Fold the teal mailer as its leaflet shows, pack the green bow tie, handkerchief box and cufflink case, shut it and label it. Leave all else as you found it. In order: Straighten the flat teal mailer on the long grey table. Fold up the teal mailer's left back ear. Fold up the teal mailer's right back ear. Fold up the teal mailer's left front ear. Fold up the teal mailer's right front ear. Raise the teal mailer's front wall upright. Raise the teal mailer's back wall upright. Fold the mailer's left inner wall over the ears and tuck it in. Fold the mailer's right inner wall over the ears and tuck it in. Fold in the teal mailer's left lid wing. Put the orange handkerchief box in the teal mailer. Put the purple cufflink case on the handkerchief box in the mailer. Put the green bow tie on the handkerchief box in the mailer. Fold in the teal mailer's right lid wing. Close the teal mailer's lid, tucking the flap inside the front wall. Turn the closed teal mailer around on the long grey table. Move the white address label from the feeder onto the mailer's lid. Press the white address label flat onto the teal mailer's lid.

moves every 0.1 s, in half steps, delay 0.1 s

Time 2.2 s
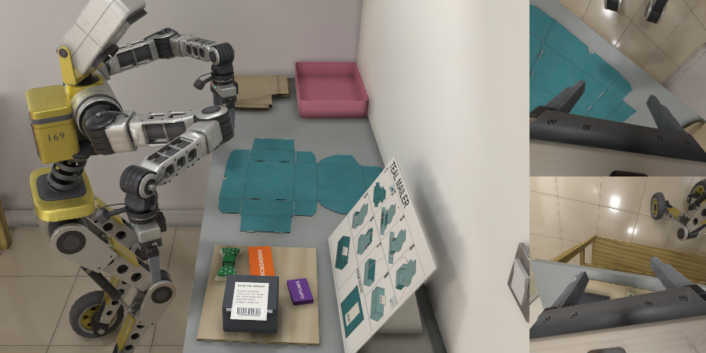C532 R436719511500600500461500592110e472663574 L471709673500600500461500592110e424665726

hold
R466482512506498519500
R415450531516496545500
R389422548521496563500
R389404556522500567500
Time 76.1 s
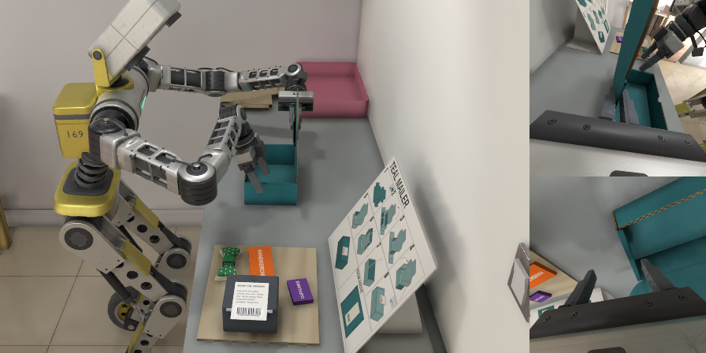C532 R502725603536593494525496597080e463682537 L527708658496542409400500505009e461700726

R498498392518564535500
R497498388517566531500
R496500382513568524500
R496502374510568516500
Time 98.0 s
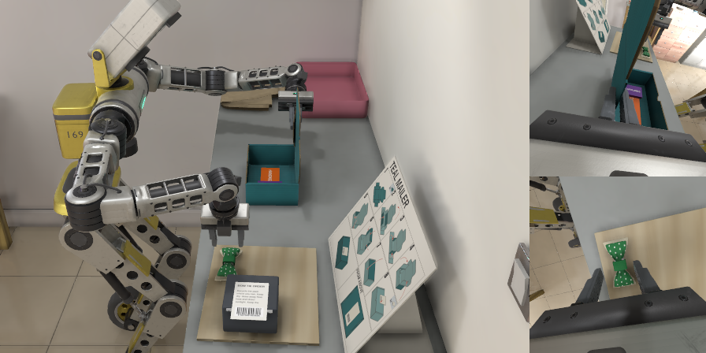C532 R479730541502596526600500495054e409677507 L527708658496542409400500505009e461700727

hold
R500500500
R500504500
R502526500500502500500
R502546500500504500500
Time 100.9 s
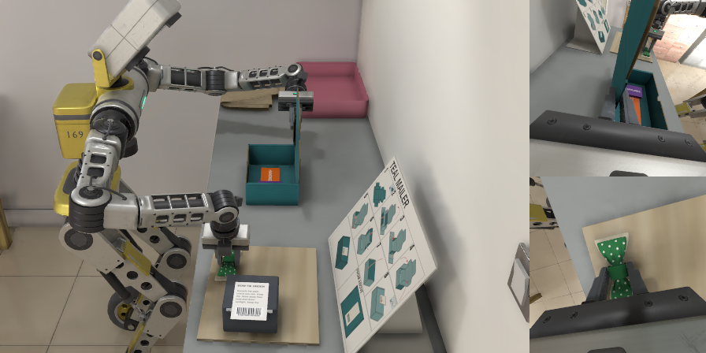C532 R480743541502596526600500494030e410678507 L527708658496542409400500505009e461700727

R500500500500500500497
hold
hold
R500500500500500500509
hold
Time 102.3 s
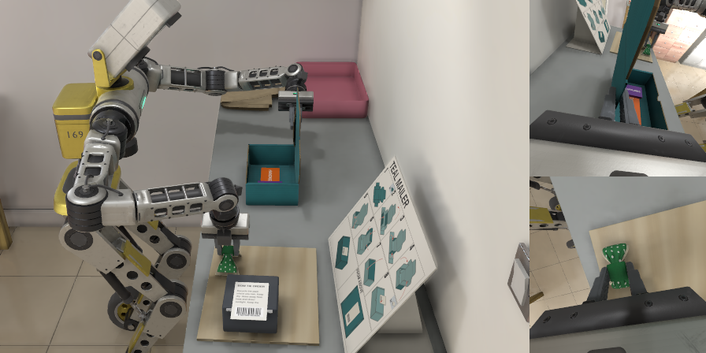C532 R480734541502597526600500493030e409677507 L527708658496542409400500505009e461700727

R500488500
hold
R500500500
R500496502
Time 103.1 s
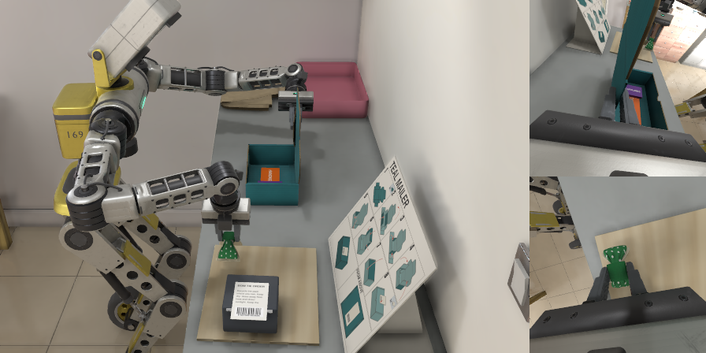C532 R480725542502596526600500493030e410677507 L527708658496542409400500505009e461700727

R541494600e579500516 Le500500500
R546498615500498500500
R544498624
R539502627
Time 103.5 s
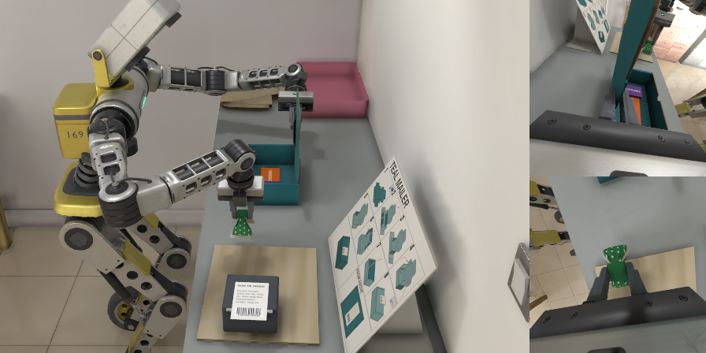C532 R489722565501597526600500494030e426677511 L527708658496542409400500505009e461700727

R533500628
R529500629e596498560
R525500630e590496567
R523498630e586494578
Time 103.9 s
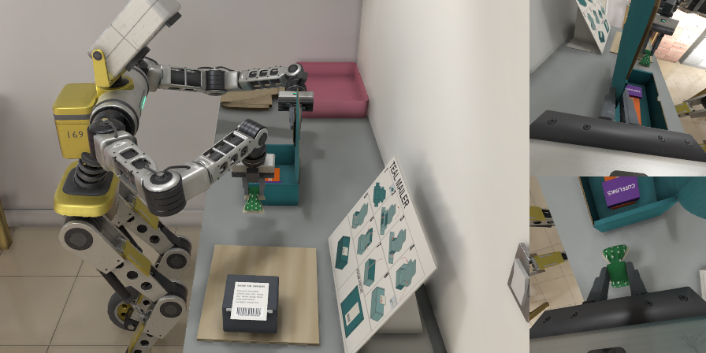C532 R496723593501597526600500494030e447677522 L527708658496542409400500505009e461700727

R521498630e581492587
R521498630
R521500630
R521500628
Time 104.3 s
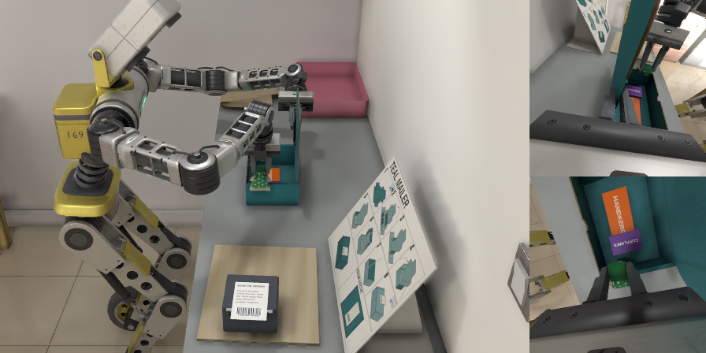C532 R500722617501597526600500494030e465676540 L527708658496542409400500505009e461700727

R520500625
R520502614
R517516580
R514534546
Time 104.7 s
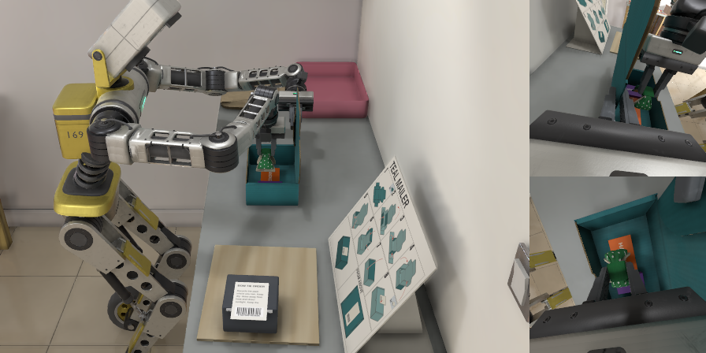C532 R504723644501597526600500494030e475676564 L527708658496542409400500505009e461700727

R512562518
R511580504
R508572498
R504552499
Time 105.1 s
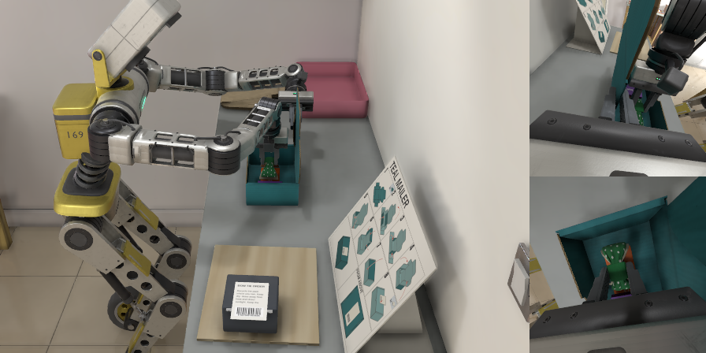C532 R507737650501597526600500494030e477682570 L527708658496542409400500505009e461700727

R502528500
hold
R500500498
hold
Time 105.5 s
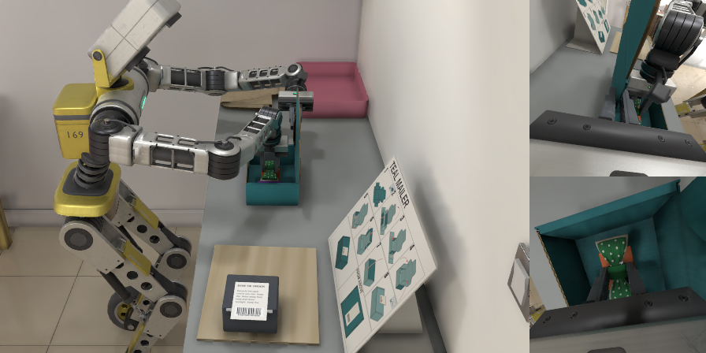C532 R507742650501597526600500494030e476685570 L527708658496542409400500505009e461700727

R500500498500500500515
hold
R500500500
hold
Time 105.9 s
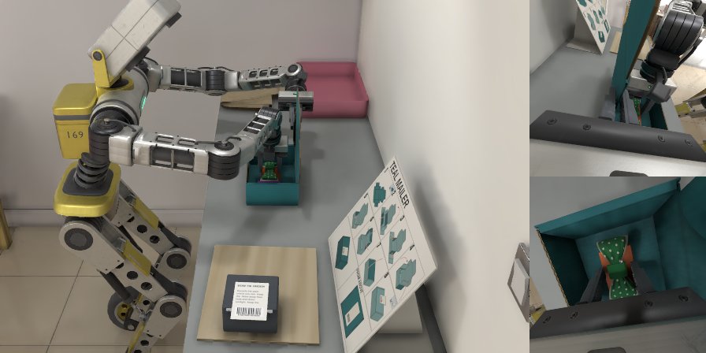C532 R507742650502597526600500494045e476685570 L527708658496542409400500505009e461700727

R500490500
R494450501
R487408499500500500517
R487410486502502500500
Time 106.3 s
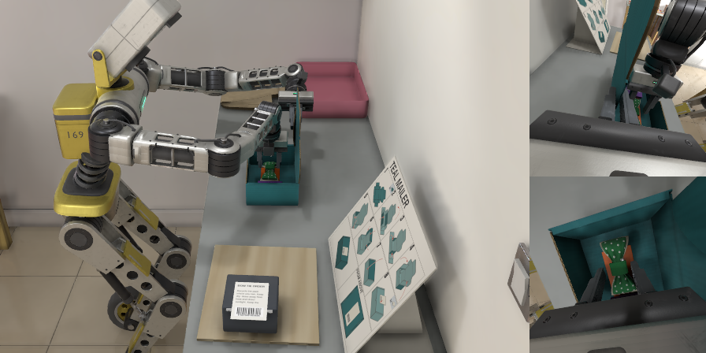C532 R507735650502596526600500494048e476683570 L527708658496542409400500505009e461700727

R491438467502506500500
R494462434505514497500
R496472403509520496500
R498478384509522496500
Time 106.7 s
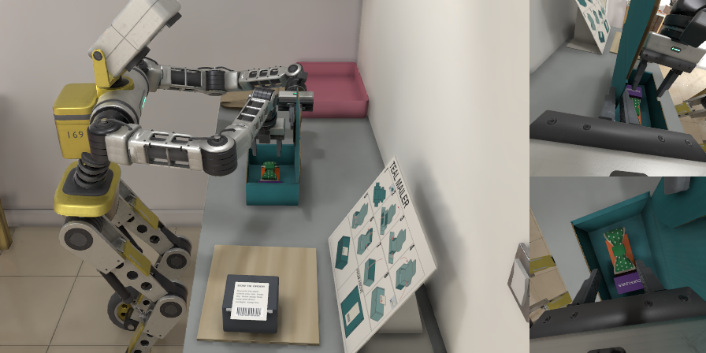C532 R505723643504596528599499489062e475676561 L527708658496542409400500505009e461700727

R499480380509524496500e439496384
R497480380511524496500e428494390
R497478378511524496500
R501478379509524496500
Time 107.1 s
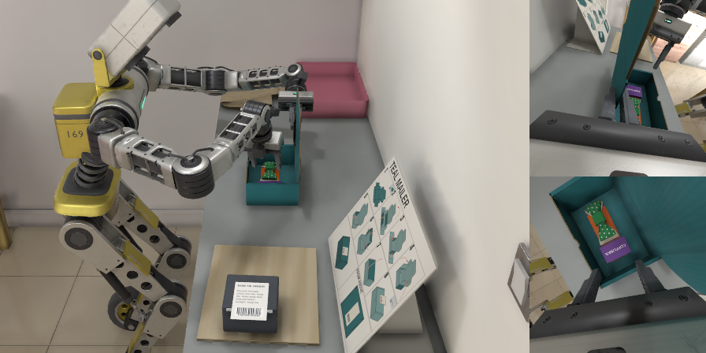C532 R504717614515593535595496470062e462676536 L527708658496542409400500505009e461699727

R512474383511528494500
R540472396515538493500
R572468414518546490500
R602470442520550490500
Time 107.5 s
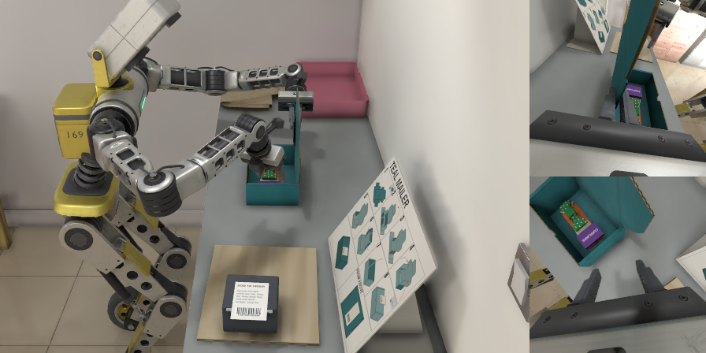C532 R508712593526589538587496451062e445676520 L527708658496542409400500505009e461700727

R614474468520548490500
R601488495515536493500
R575498515509522494500e541498528
R541502528e530496524
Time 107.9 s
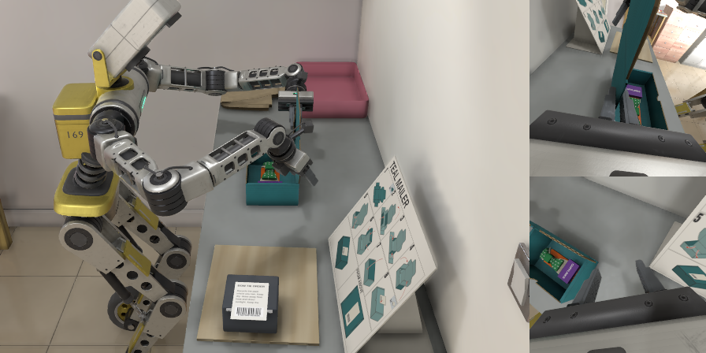C532 R531707585545580539565500424062e448677522 L527708658496542409400500505009e461700727

R509500535502504498500e517498515
R481500539e502500502
R463500536502496498500e492500493
R453500540505486495500e483502487
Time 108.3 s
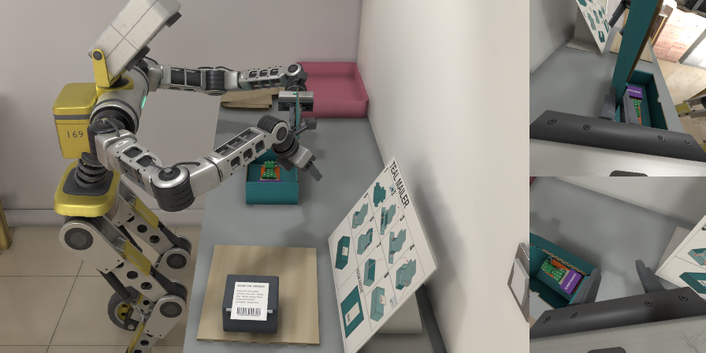C532 R532707591548579538562500422062e452677525 L527708658496542409400500504009e461700727

R455500548510474490500
R469502556518458486500
R483502557523446483500
R495502556529440484500
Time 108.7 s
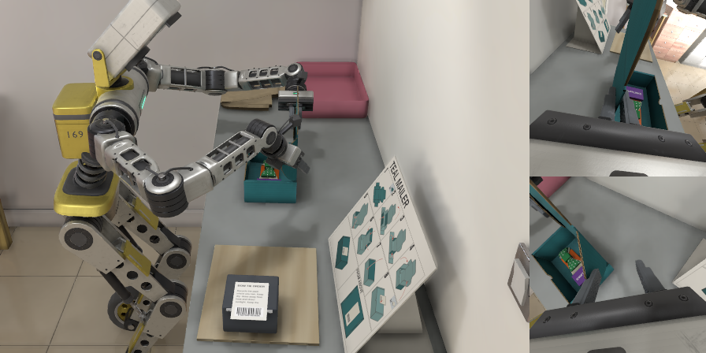C532 R525707601543571555579500438062e448679522 L527708658496542409400500505009e461699727

R502502561532436485500
R510502559534436487500
R510500559535440491500
R511500561527456494500
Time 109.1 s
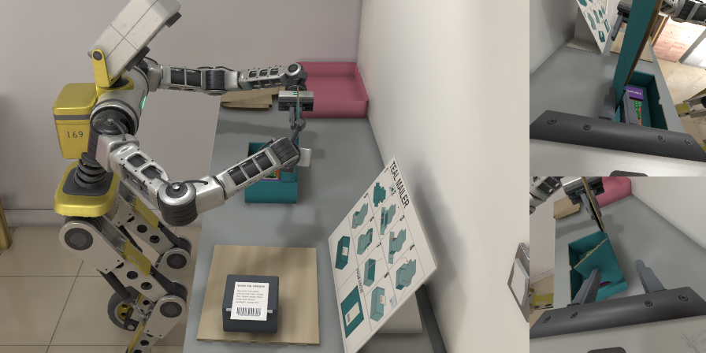C532 R525708612517552584598501480062e453688528 L527708658496542409400500504009e461699727

R509500563516472497460
R505500544506488499460
R501498516502496500462
R498500502
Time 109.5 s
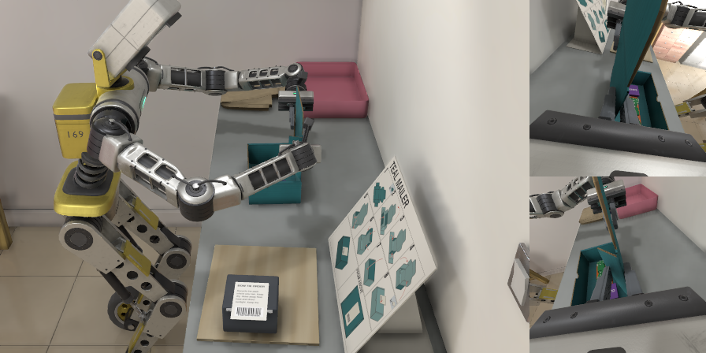C532 R527708622502542591600500498022e462694539 L527708658496542409400500504009e461699727

hold
R500500502500502500500
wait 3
R502504502
R502506502
R502508502
hold
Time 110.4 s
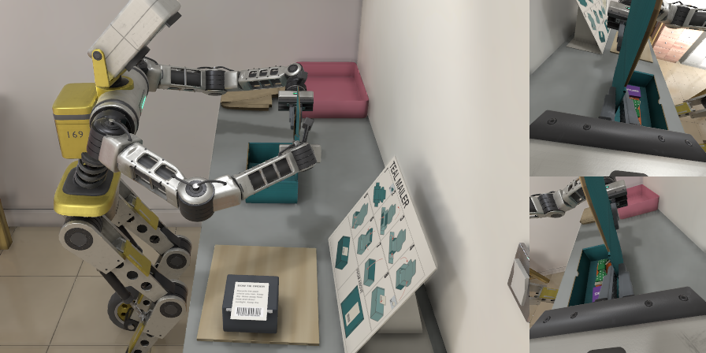C532 R527708622501542591600500499006e462694540 L527708658496542409400500504009e461700727

hold
L500500498500500500540
L500500498500500500540
L500500498500500500540
L500502500500500500513
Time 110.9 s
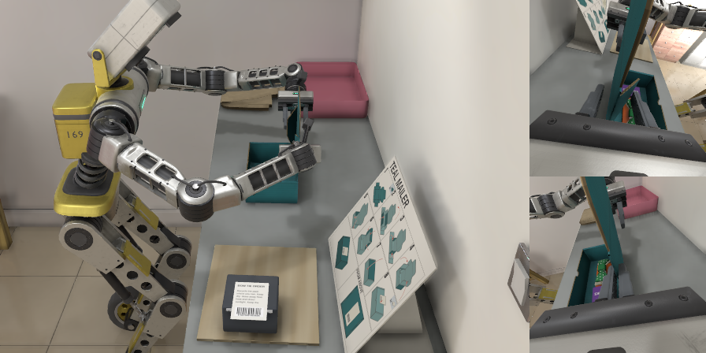C532 R527708622502541591600500498006e462694540 L527708658496542409400500504049e461700727

hold
hold
L504500522502494502500
L508500558506482501500
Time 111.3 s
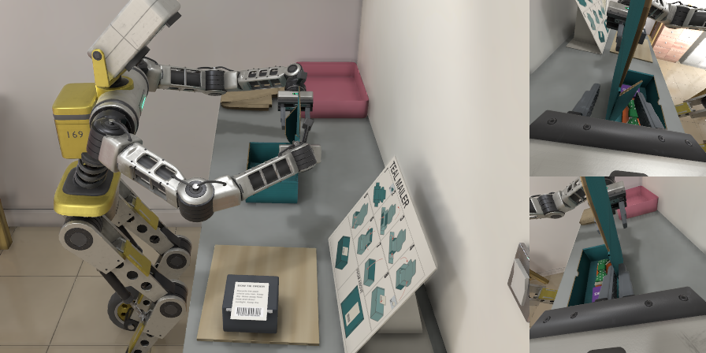C532 R527708622502541591600500498006e462694540 L527708658496542409400500504062e461700727

L509500582508474500500
L507500582508472500500
L509492563509476502500
L514478540509482502500
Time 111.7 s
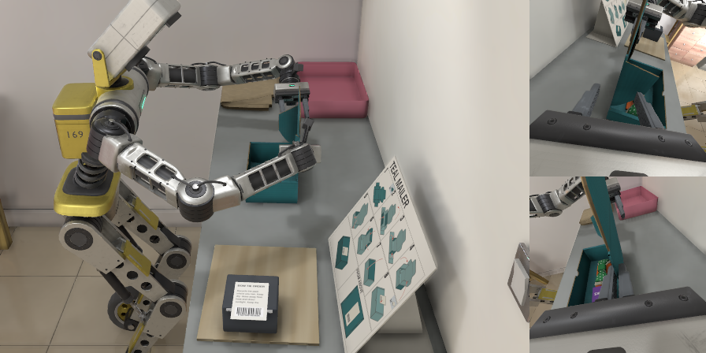C532 R527708622502541591600500498006e462694540 L528708672511547412401500488062e455700737

L526452519513484503500
L542420508519482504500
L551400498524482505500
L549400492526484507500
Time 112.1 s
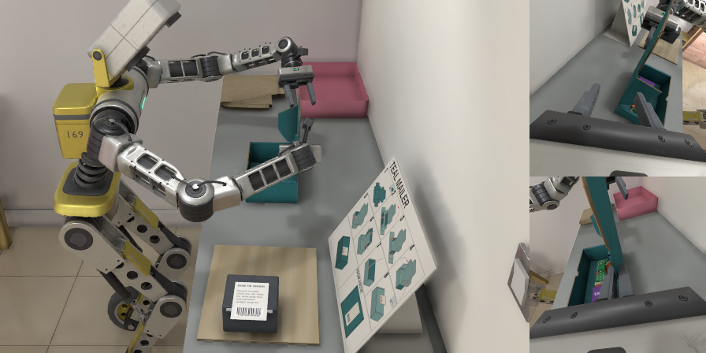C532 R527708622502541591600500498006e462694540 L535695678522557421404500473062e456691738

L542418475528490508500
L533442450532500508500
L524460430534508507500
L512474410531514502500
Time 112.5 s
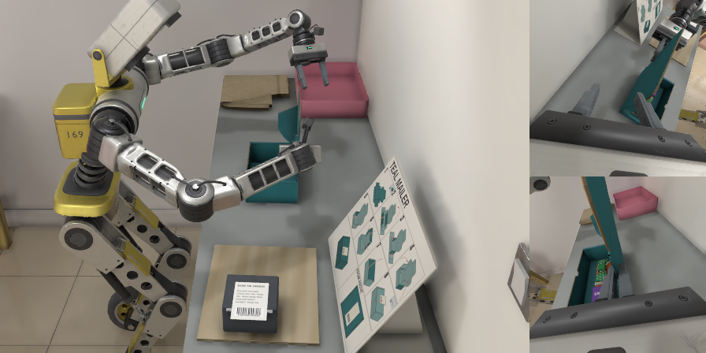C532 R527708622502541591600500498006e462694540 L543679670521574436405501469062e467671723

L502484391525520495500
L496496380520526488500
L489500378513528483500
L488504382510528481500
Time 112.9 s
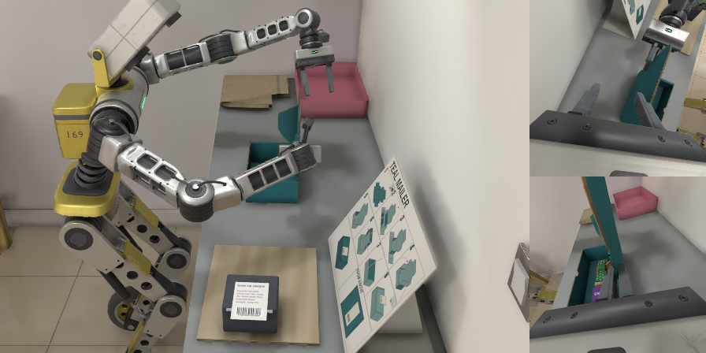C532 R527708622502541591600500498006e462694540 L543676647516584447401510486062e471659697

L489504390508526482500
L488504425506518489500
L489502468
L476502495500502502500e508510539
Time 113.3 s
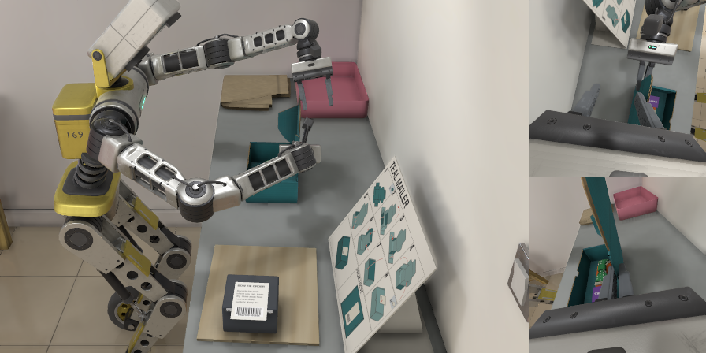C532 R527708623502541591600500498006e462694540 L540677628516585450402520502062e470657682

L459508500500500510500
L447520503500500518500
L446530503501500522500
L451544502501500522500
